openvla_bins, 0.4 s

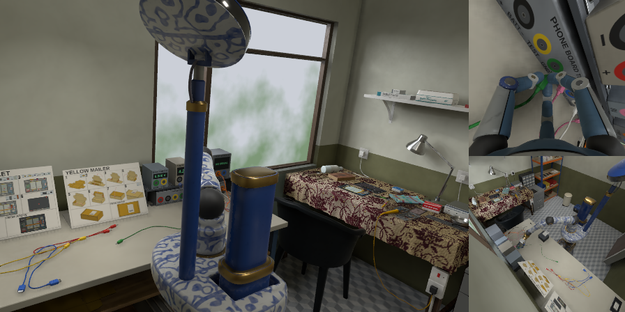R -278 237 2013, -53 38 76, 55 -52 65, 7, tips 0 -14 146, 8 4 145, -9 6 145. Base. Camera 818, 9 -96 -26

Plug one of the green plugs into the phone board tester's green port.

124 126 131 132 128 129 0 128 128 128 128 128 128 128 128 128 128 128 128
